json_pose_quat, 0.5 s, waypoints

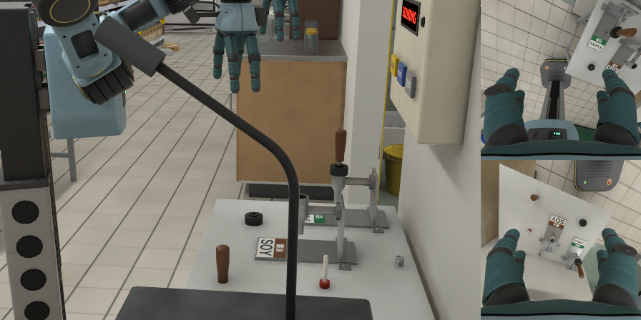R 299 -371 345, 0 0 -100, 0 100 0, 112, tips 19 -66 131, 19 66 131, -19 66 131, -19 -66 131. L 482 -67 388, 0 0 -100, 0 -100 0, 112, tips 19 66 131, 19 -66 131, -19 -66 131, -19 66 131. Base. Camera 21 -1416 548, 25 92 -32, 96 -26 0
{"right": {"position": [0.299, -0.371, 0.345], "rotation": [0.001, 0.000, -1.000, -0.001], "gripper": 0.112, "thumb": [0.019, -0.066, 0.131], "index": [0.019, 0.066, 0.131], "middle": [-0.019, 0.066, 0.131], "ring": [-0.019, -0.066, 0.131]}, "left": {"position": [0.482, -0.067, 0.388], "rotation": [0.001, -1.000, 0.000, 0.001], "gripper": 0.112, "thumb": [0.019, 0.066, 0.131], "index": [0.019, -0.066, 0.131], "middle": [-0.019, -0.066, 0.131], "ring": [-0.019, 0.066, 0.131]}, "base": [0.000, 0.000, 0.000]}

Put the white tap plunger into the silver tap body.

{"right": {"position": [0.305, -0.378, 0.334], "rotation": [0.001, 0.000, -1.000, -0.004], "gripper": 0.092, "thumb": [0.019, -0.054, 0.131], "index": [0.019, 0.054, 0.131], "middle": [-0.019, 0.054, 0.131], "ring": [-0.019, -0.054, 0.131]}, "left": {"position": [0.483, -0.066, 0.388], "rotation": [0.004, -1.000, 0.000, 0.001]}, "base": [0.000, -0.001, 0.000]}
